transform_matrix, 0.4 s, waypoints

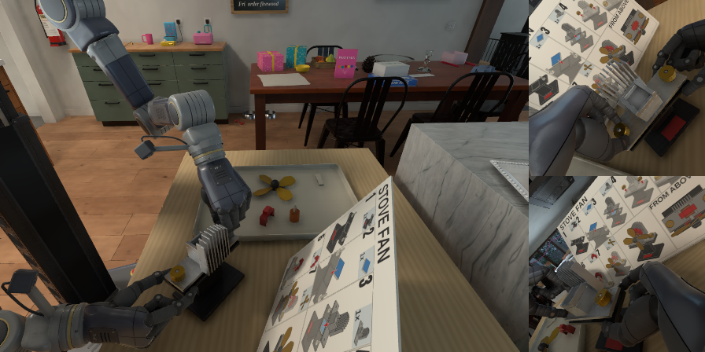R 539 -63 84, 15 97 -18, 99 -16 -1, 29, tips 14 18 124, 14 78 125, 6 45 63, -10 43 56, -22 41 51. L 557 55 114, 0 0 -100, -88 48 0, 7, tips 16 -32 124, 15 -64 125, 7 -44 66, -10 -40 59, -21 -40 53. Base. Camera 801 -249 497, -37 74 -56, 90 45 -1
right matrix: 0.033 0.988 0.152 0.539 0.174 -0.155 0.972 -0.063 0.984 -0.005 -0.177 0.084; gripper: 0.029; thumb: 0.014 0.018 0.124; index: 0.014 0.078 0.125; middle: 0.006 0.045 0.063; ring: -0.010 0.043 0.056; little: -0.022 0.041 0.051
left matrix: -0.475 -0.880 -0.004 0.557 -0.880 0.475 0.002 0.055 0.000 0.004 -1.000 0.114; gripper: 0.007; thumb: 0.016 -0.032 0.124; index: 0.015 -0.064 0.125; middle: 0.007 -0.044 0.066; ring: -0.010 -0.040 0.059; little: -0.021 -0.040 0.053
base: 0.000 0.000 0.000

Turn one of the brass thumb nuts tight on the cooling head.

right matrix: 0.032 0.988 0.150 0.539 0.175 -0.153 0.973 -0.063 0.984 -0.005 -0.178 0.084; gripper: 0.014; thumb: 0.017 0.052 0.114; index: 0.019 0.043 0.115; middle: 0.007 0.045 0.063; ring: -0.010 0.043 0.055; little: -0.021 0.041 0.051
left matrix: -0.327 -0.945 -0.006 0.557 -0.945 0.327 0.000 0.055 0.002 0.005 -1.000 0.113; gripper: 0.010; thumb: 0.016 -0.029 0.124; index: 0.015 -0.067 0.125; middle: 0.007 -0.044 0.067; ring: -0.010 -0.040 0.060; little: -0.021 -0.040 0.054
